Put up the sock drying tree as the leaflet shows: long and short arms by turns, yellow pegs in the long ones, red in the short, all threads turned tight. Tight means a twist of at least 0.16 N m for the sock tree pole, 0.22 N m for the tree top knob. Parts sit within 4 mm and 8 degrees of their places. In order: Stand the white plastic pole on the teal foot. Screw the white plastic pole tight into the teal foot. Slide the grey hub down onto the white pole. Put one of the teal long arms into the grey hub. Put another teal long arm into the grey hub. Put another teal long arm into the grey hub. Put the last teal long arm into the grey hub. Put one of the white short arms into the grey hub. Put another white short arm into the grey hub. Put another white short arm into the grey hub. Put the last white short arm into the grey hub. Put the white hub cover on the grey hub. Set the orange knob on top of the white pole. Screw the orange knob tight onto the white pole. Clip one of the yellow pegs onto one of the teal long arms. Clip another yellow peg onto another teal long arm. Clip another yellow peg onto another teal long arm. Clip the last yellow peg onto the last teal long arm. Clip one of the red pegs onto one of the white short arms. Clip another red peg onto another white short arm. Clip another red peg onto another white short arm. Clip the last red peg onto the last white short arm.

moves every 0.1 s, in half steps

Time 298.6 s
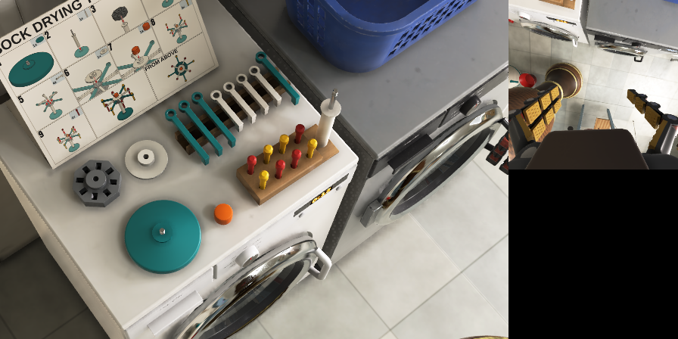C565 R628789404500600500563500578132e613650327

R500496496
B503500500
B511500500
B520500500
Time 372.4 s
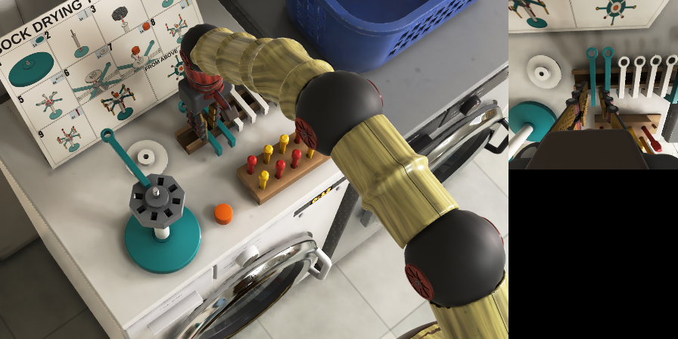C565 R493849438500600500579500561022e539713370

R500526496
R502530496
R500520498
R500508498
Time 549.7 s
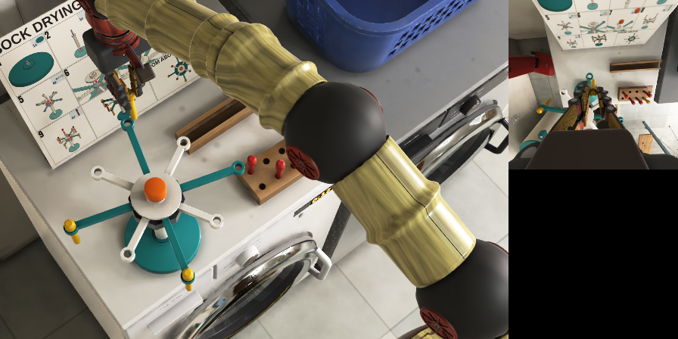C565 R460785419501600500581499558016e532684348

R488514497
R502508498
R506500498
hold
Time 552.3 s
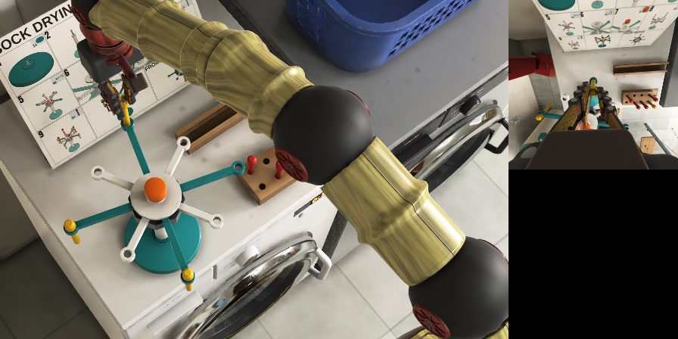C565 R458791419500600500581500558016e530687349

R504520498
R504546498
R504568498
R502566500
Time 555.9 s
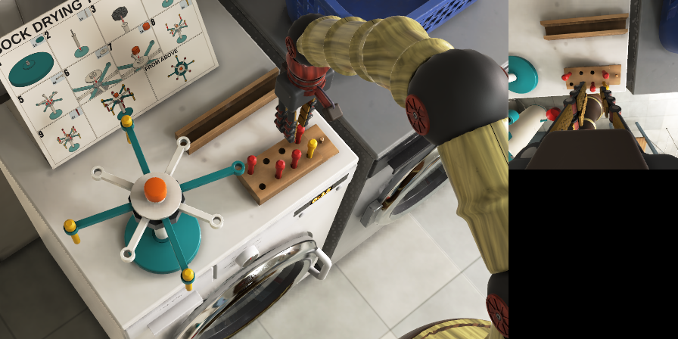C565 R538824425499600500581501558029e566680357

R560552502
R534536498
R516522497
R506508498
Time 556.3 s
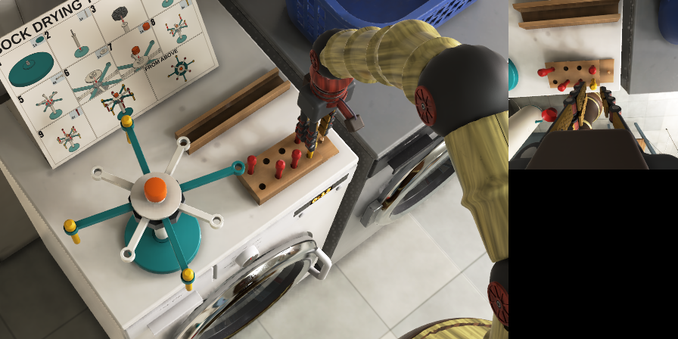C565 R547834426500600500581500558029e569685361

hold
hold
R500496496
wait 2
R498496496
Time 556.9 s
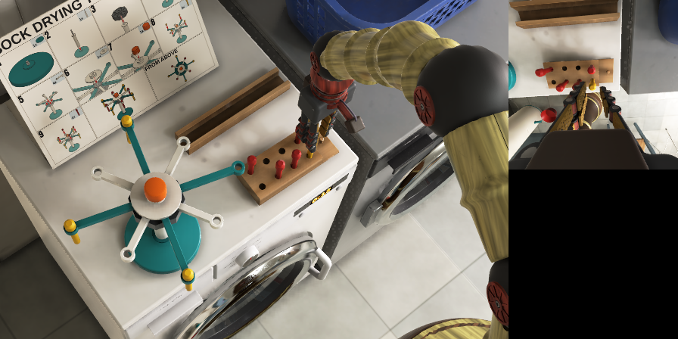C565 R547834426500600500581500558029e570685362

R496496496
hold
hold
hold
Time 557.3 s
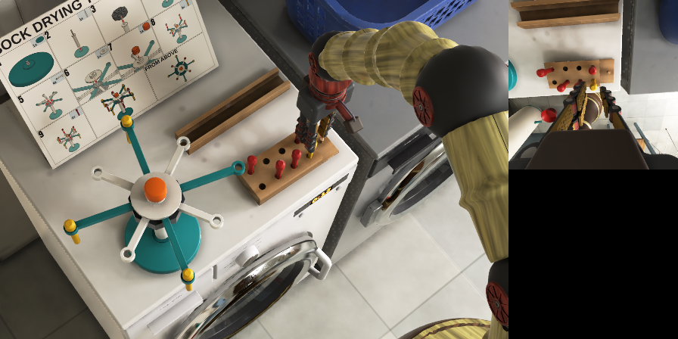C565 R546834426500600500581500558029e569685361

R500514496
R500532496
R502538496
R502526498
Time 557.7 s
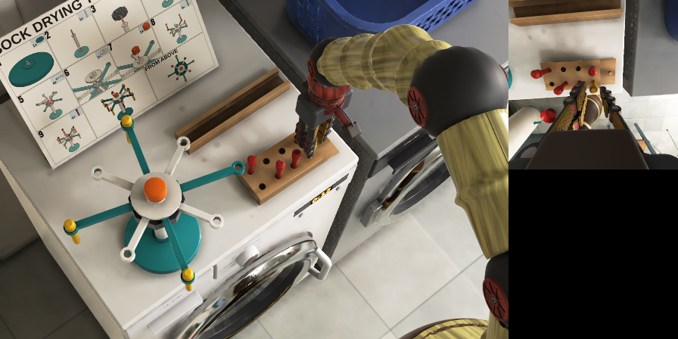C565 R546840426500600500581500558029e568689364

R500510498
R500500496
hold
R500496496500498500485
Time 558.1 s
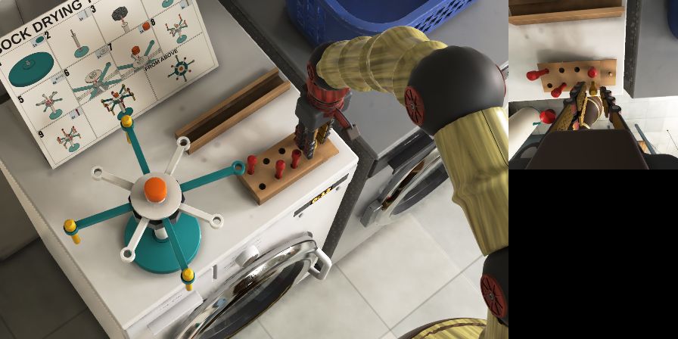C565 R546842426500600500581500558029e568690364

hold
R500498498500500500500
hold
hold
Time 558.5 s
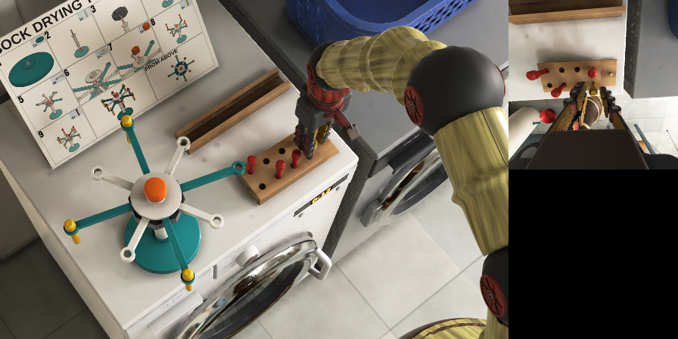C565 R546842426500600500581500559027e568690364

hold
hold
hold
hold
R500496496500500500495
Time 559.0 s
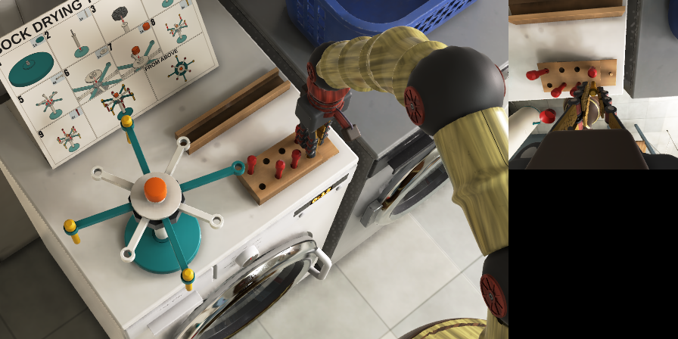C565 R546842426500600500581500559017e568690364

hold
hold
R500496498
hold
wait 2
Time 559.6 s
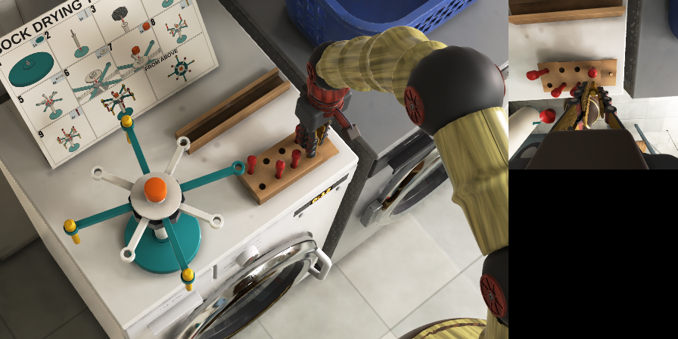C565 R546842426500600500581500559017e568690364

R500474496
R500448496
R500418498
R500402496
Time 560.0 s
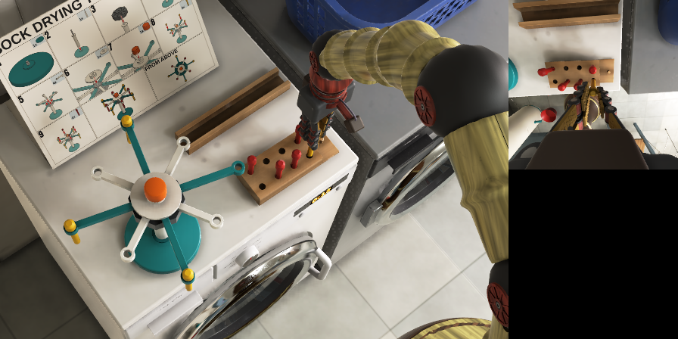C565 R546830426500600501581500559017e569684361

R496394496
R491394491
R483396487
R475398480e499458456
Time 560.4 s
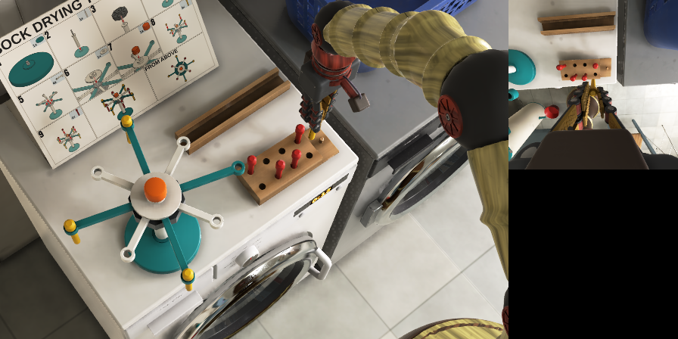C565 R544809424500600501581500559017e572671351

R462400471e495460452
R447404458e489462451
R426418445e479464452
R411438433e471474456
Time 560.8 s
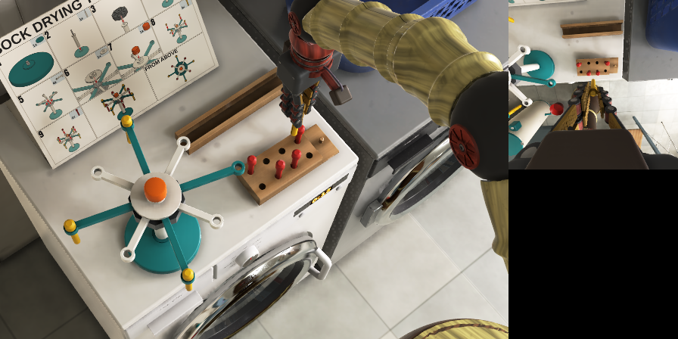C565 R532791415500600501581499559017e570662339

R399458425e463484459
R399472425e460492465
R414484436e464498475
R435490451e473502486
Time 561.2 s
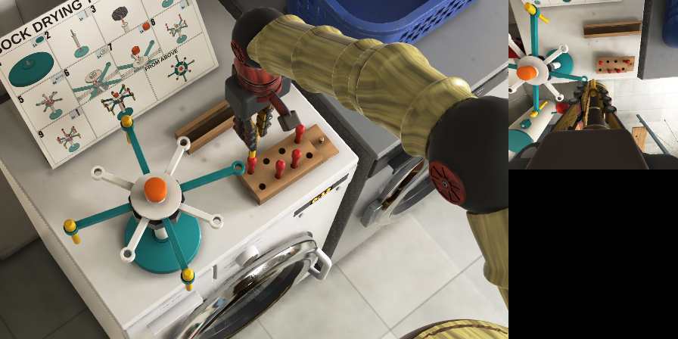C565 R514787402501600501581499559017e564659331

R460498469e480506497
R481504483e486508505
R495504492e489508507
Re493506508
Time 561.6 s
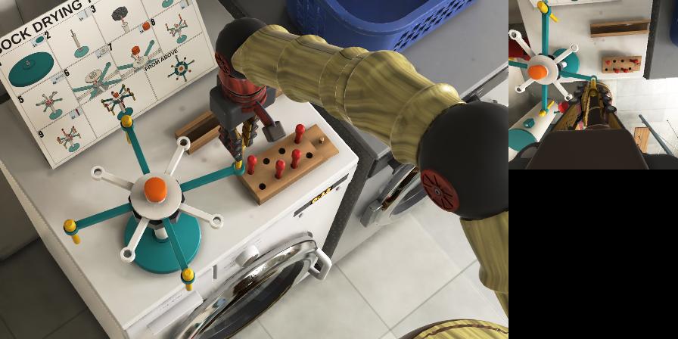C565 R508787398500600500581500559017e562659329

hold
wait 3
R502498500
hold
hold
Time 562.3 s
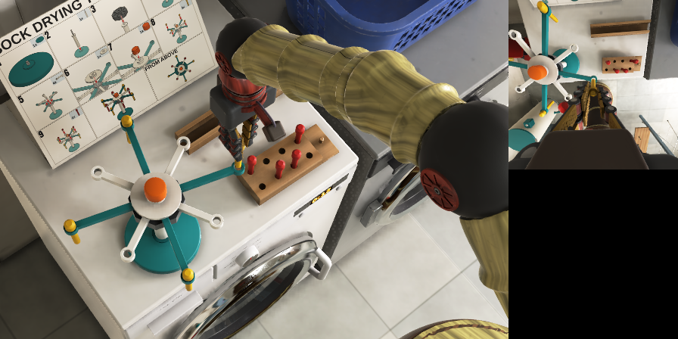C565 R508788398500600500581500559017e562659329

hold
R502498498
R502502500
R500506500
R500506500
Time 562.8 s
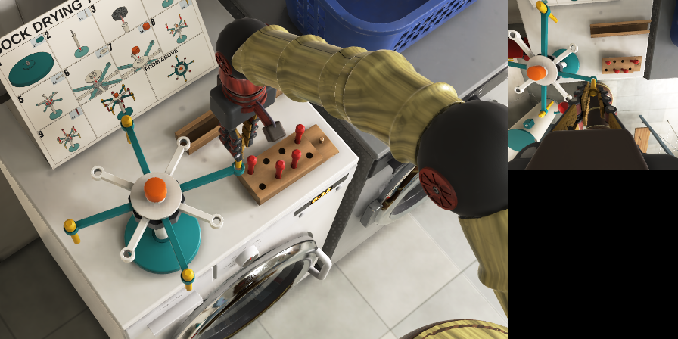C565 R508788398500600500581500559017e561659330

R502506498
R502506498
R502506496
R502506498
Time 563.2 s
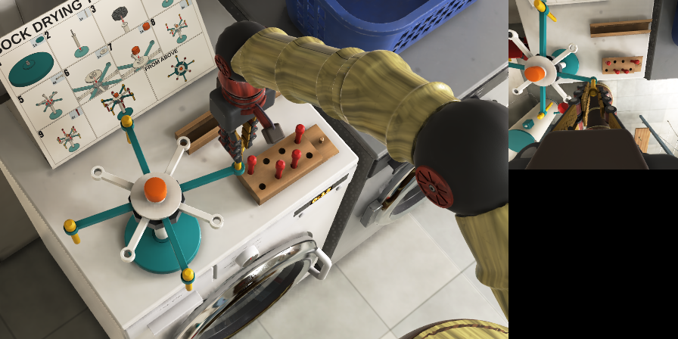C565 R508790398500600500581500559017e561660331

R502504498
hold
hold
R502520496
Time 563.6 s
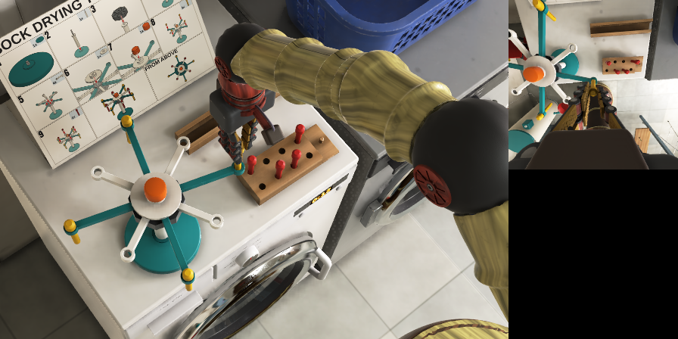C565 R508791398500600500581500559017e561660331

R502546496
R502568498
R500566500
R502552498
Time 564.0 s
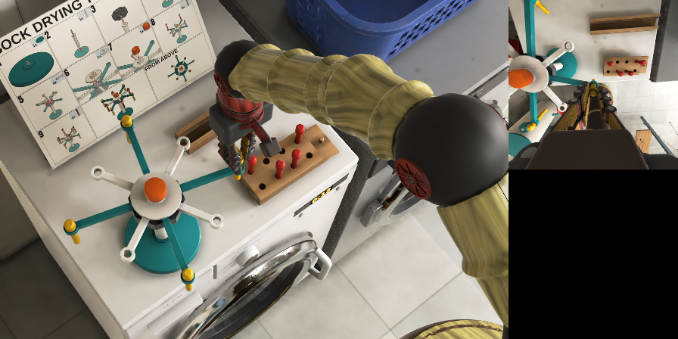C565 R508804398501600499581500559017e557666336

R502530496502500502511
R502510496
hold
hold
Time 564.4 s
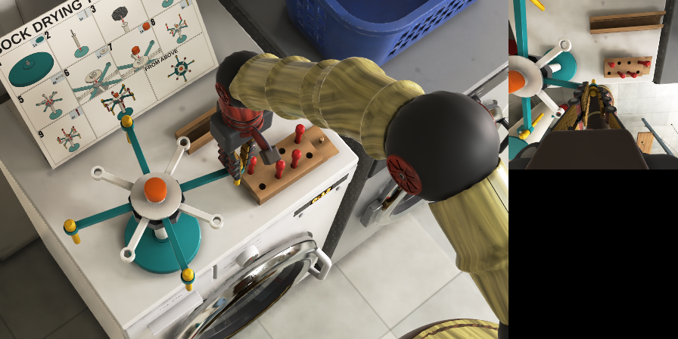C565 R508808398500600500581500559017e556668337

hold
hold
hold
hold
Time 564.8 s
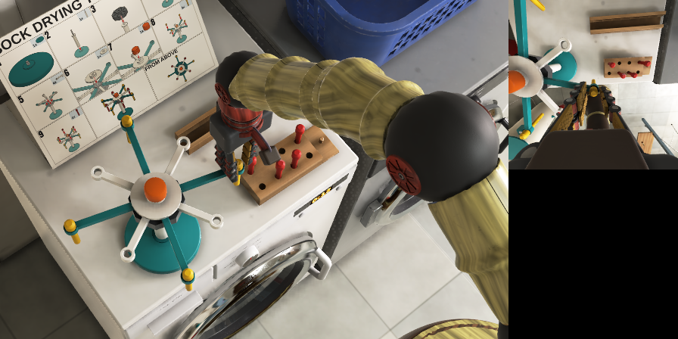C565 R508808398500600500581500559028e556668337

R502476498
R504456500
R509440509
R523444518
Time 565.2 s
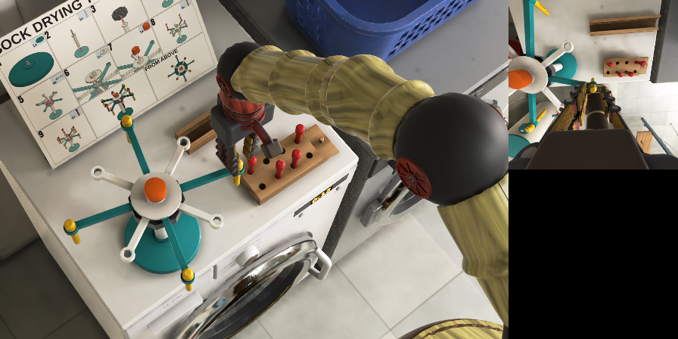C565 R509801399500600500581500559028e558664334

R541470539
R558506556
R565542569
R563564571
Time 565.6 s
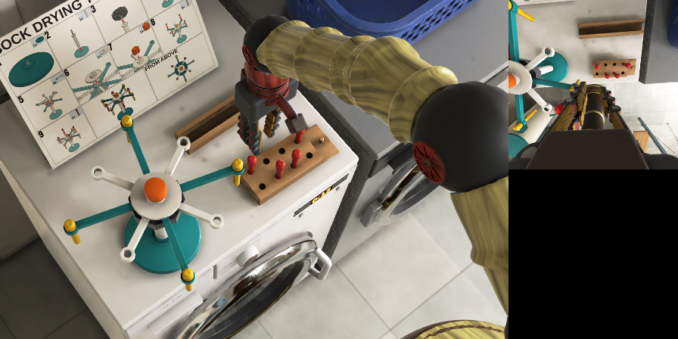C565 R519801410499600500581501559028e562666340

R546580557
R521588538
R485592511
R459590489
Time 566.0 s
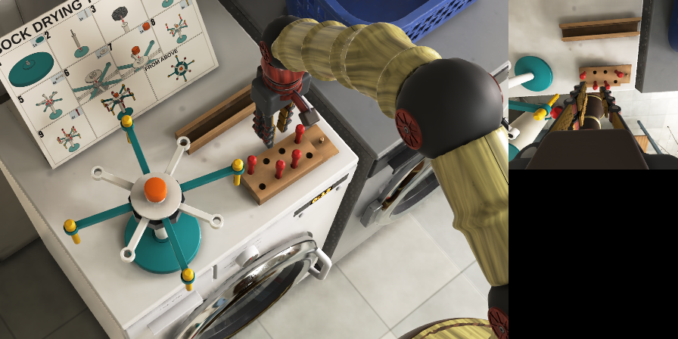C565 R524819419499600499581501559028e560678352

R455576481
R467558484
R483536491
R494520494
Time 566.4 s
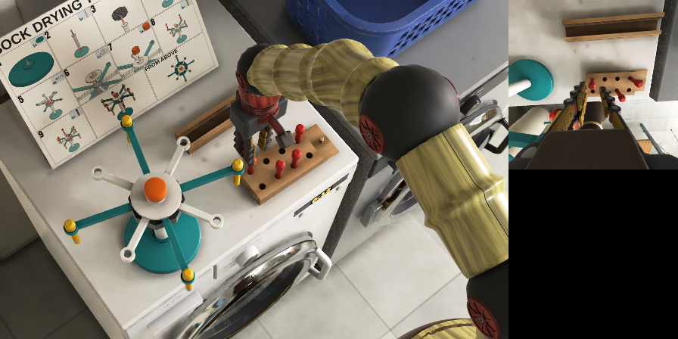C565 R517833417500600500581500559028e554686356

R500508496
hold
hold
hold
hold
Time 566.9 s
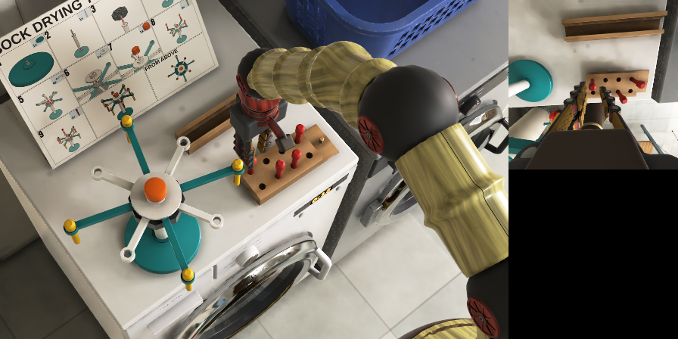C565 R517834417500600500581500559028e554687356

R500496496
R498496496
hold
R500496496
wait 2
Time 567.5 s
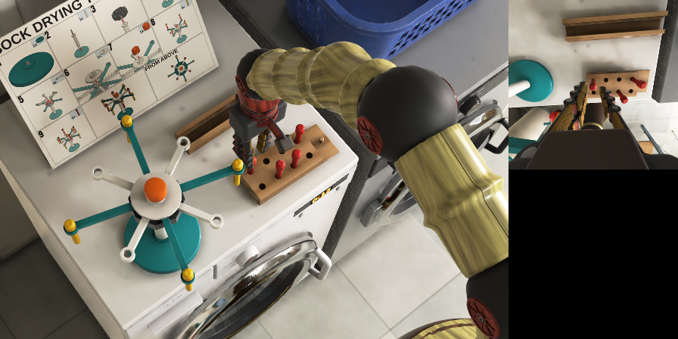C565 R516834416500600500581500559028e553687356

R500516496
R500534496
R500538496
R498526500
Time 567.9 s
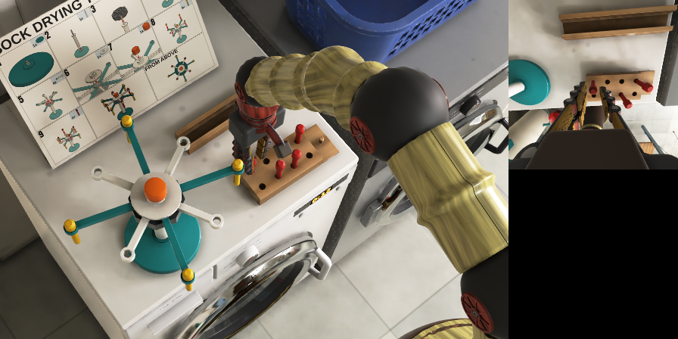C565 R516840416500600500581500559028e552691358

R500512498
hold
hold
R500494496500500500486
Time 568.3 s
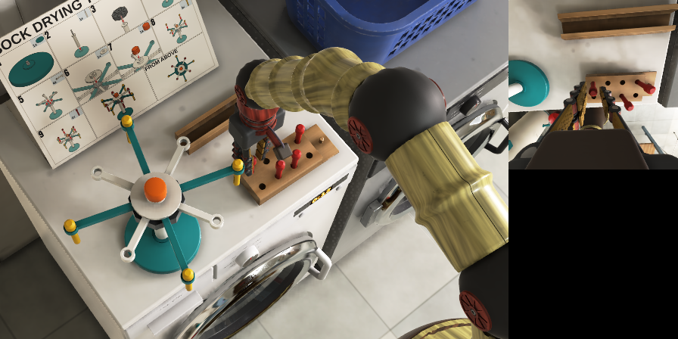C565 R516842416500600500581500559028e552692358

hold
hold
hold
hold
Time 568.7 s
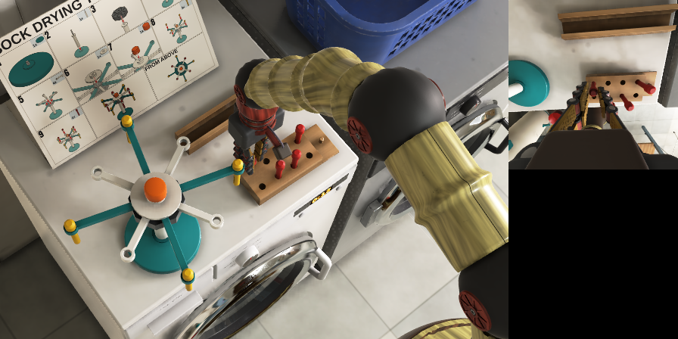C565 R516842416500600500581500559017e552692358

hold
hold
hold
R500476498500500500495
R500450498
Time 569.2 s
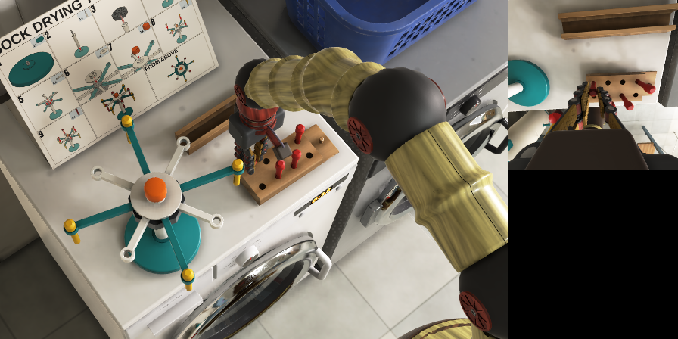C565 R516841416500600500581500559017e552691358

R496422502
R492408505
R477402512
R463404513
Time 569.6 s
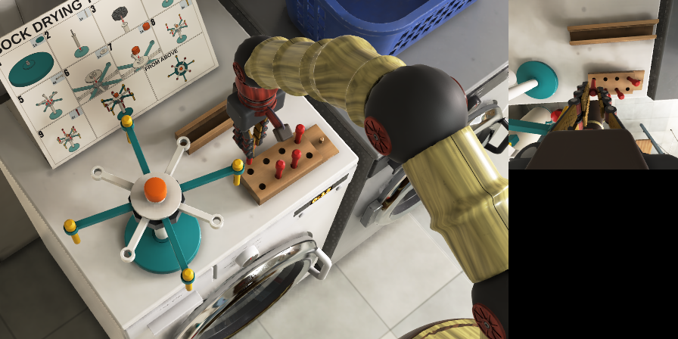C565 R514823418499600500581500559016e554681353

R450404496
R442398474
R437394453
R440394442
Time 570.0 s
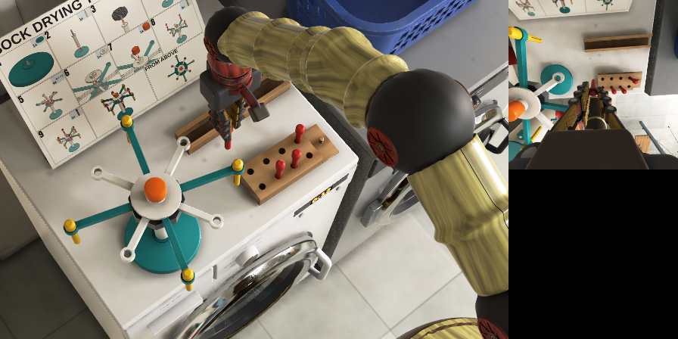C565 R502803414500600500581500559016e553672344

R440400436500500500500
R439402433
R437412429
R435418423
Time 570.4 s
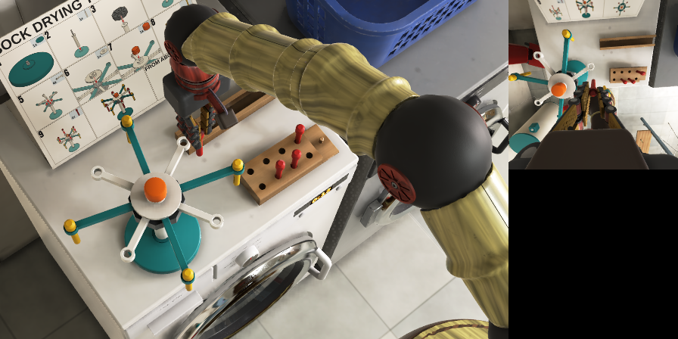C565 R490783400500600501581499559016e552663332

R434432413
R433448405
R433476397
R435504393
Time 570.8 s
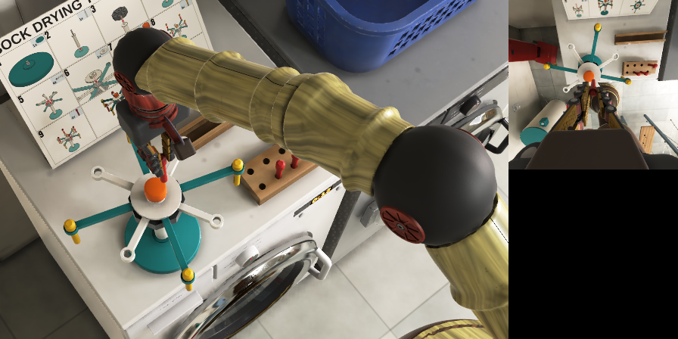C565 R475773381500600501581499559016e550658321

R441532396
R449546402
R463550423
R476544448
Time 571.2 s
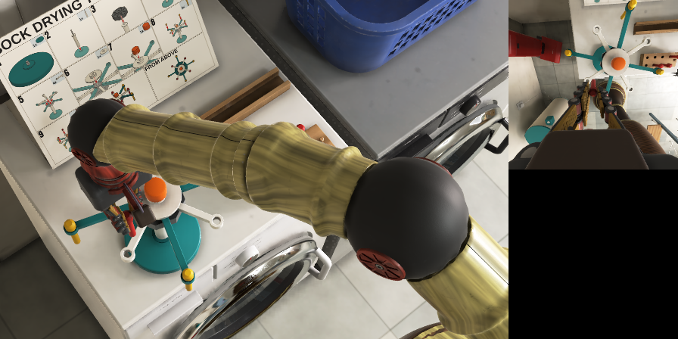C565 R464781361501600501581499559016e543660315

R490536473
R499524488
R502510496
hold
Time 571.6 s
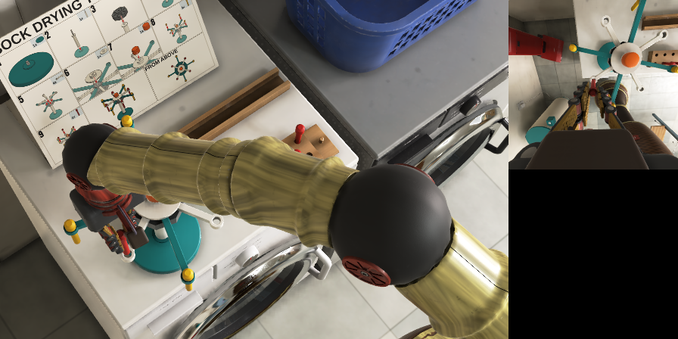C565 R462787357500600500581500559016e541662315

hold
hold
hold
R504496502
R506496504
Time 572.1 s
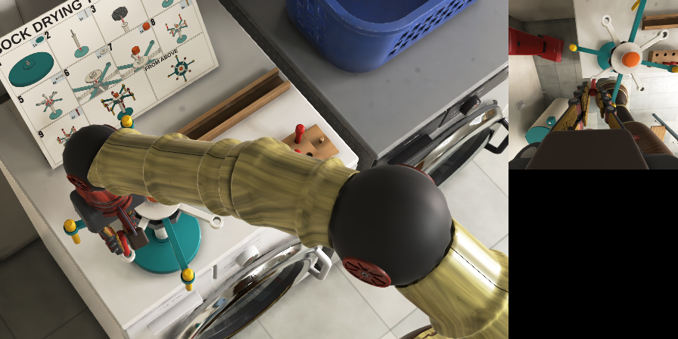C565 R462787357500600500581500559016e541662315

R506496504
hold
hold
hold
R504500498
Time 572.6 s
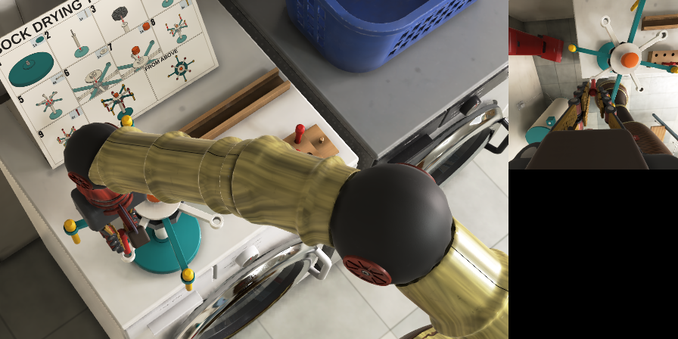C565 R462787357500600500581500559016e541662315

R504504496
R504506498
R502506500
R502506500
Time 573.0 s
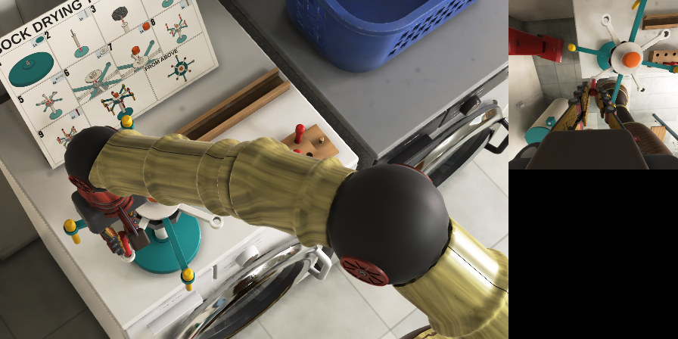C565 R462789357500600500581500559016e540663315

R504506500
R504504498
R504504498
R504502500
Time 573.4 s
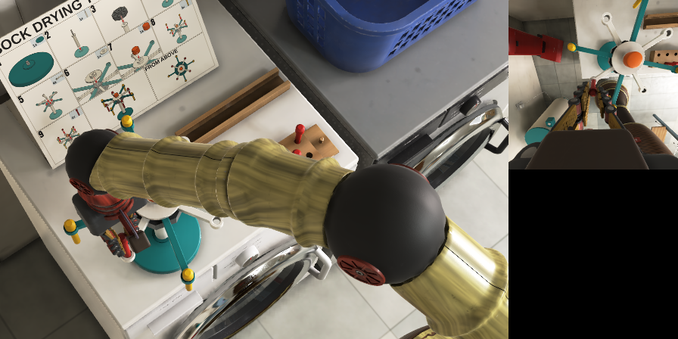C565 R462791357500600500581500559016e540663315

hold
hold
hold
R504522498
R504546498
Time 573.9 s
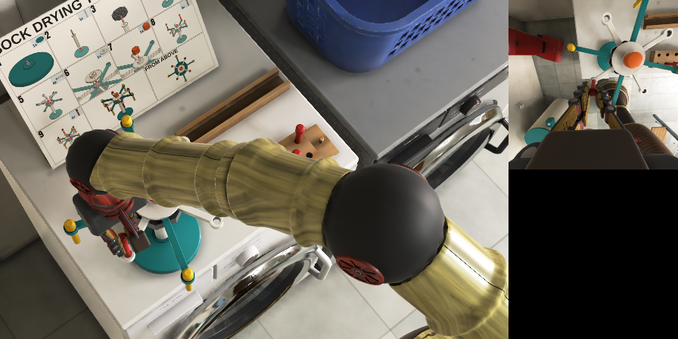C565 R462792357500600500581500559016e539664316

R504566500
R502564502
R504552500
R504530498502500500512
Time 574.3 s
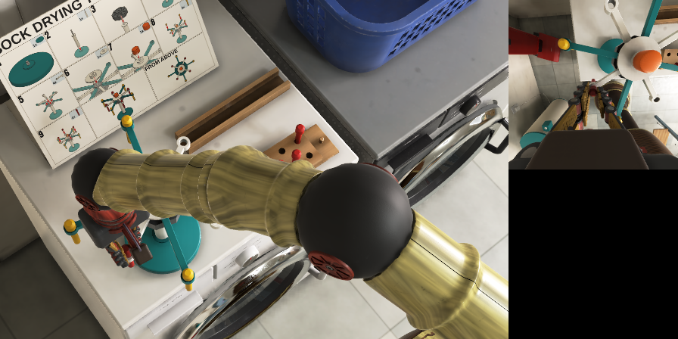C565 R462806357500600500581500559016e534670318

R504508498
hold
R504496500500500502500
hold
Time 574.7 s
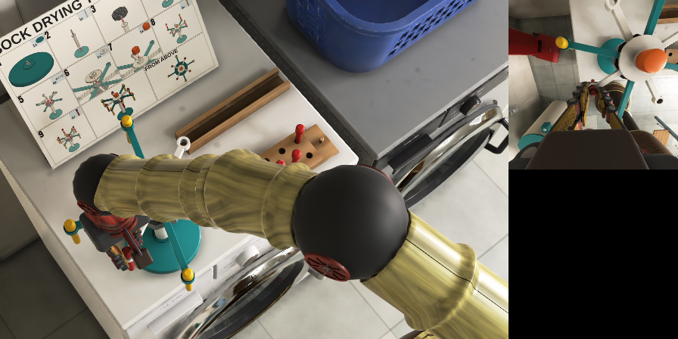C565 R462808357500600501581499559023e533671318

hold
hold
hold
R504476500
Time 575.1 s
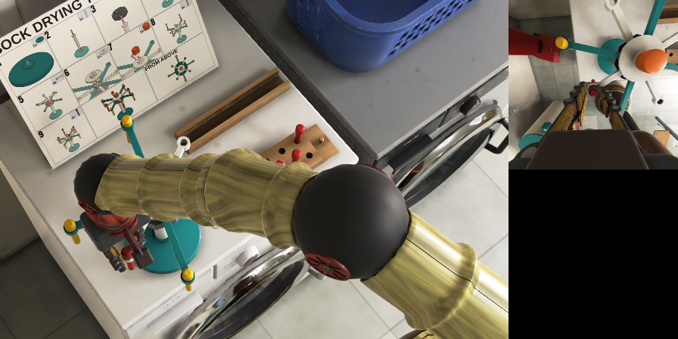C565 R462808357500600500581500559029e533671318

R506456502
R519442513
R538442529
R561444550
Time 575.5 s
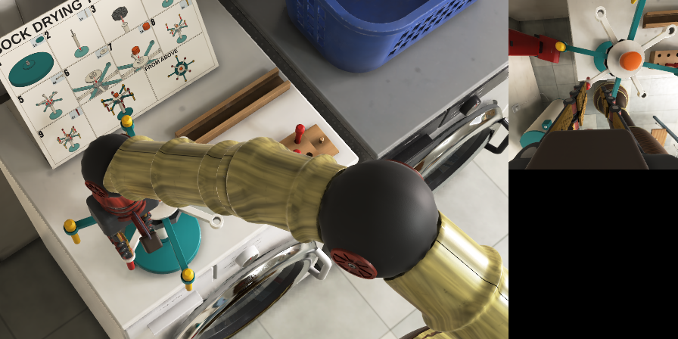C565 R467797361499600501581500559029e539665318

R580450564
R591458573
R595464577
R597474579
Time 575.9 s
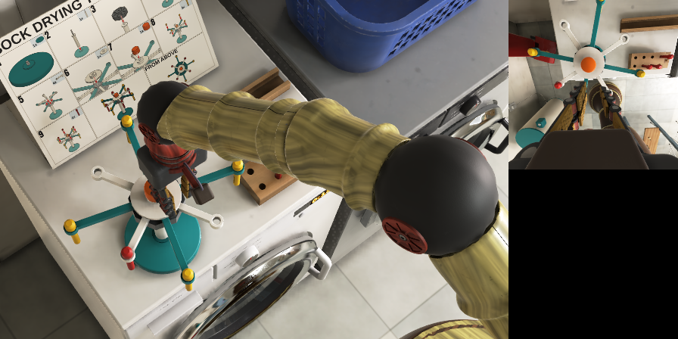C565 R485789376499600500581501559029e551659321

R599486579500500498500
R598500581
R598512581
R599524579
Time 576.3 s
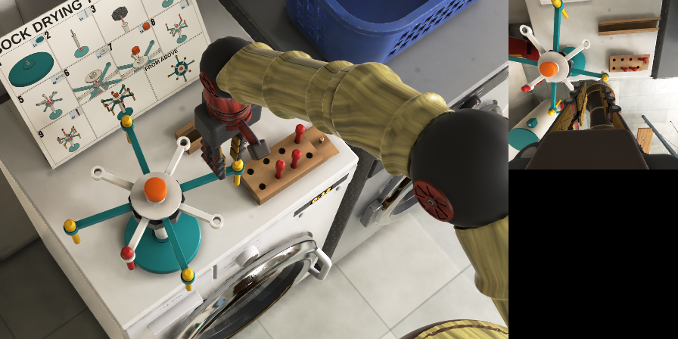C565 R505790393499600500581501559029e559658327

R595536575
R589552571
R582568564
R568586555
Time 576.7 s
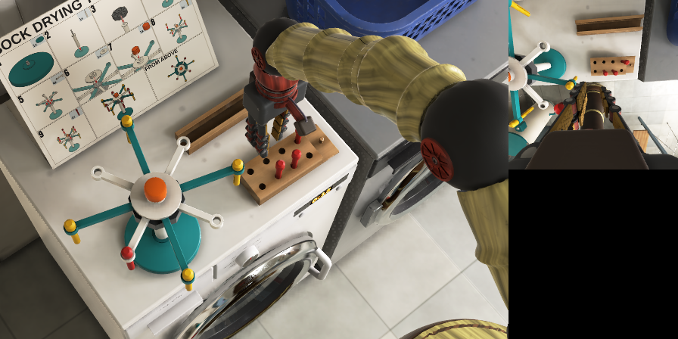C565 R523802408500600499581501559029e564663338

R555600544
R540612527
R527614516
R514598505
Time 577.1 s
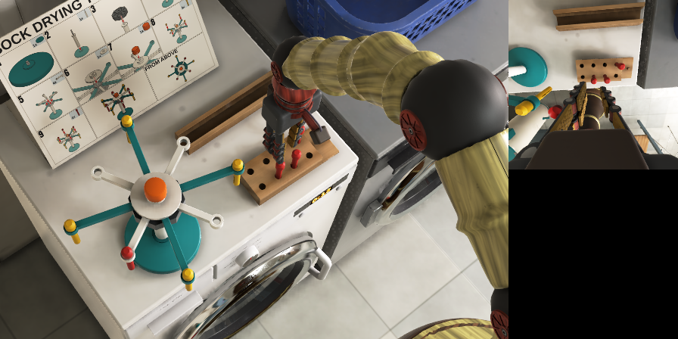C565 R530825414500600499581500559029e562676351

R506572500
R500544498
R500526496
R500510496
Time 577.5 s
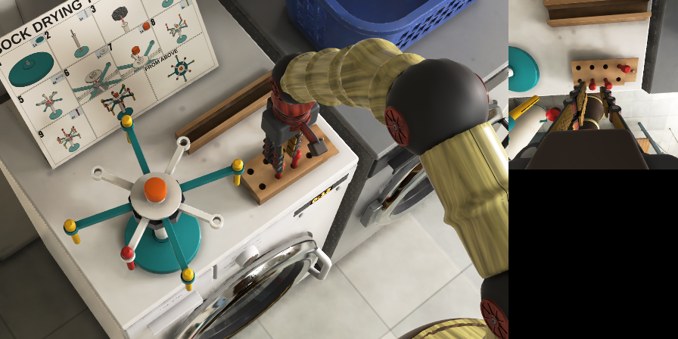C565 R531834414500600500581500559029e560683355

hold
R500498498
hold
hold
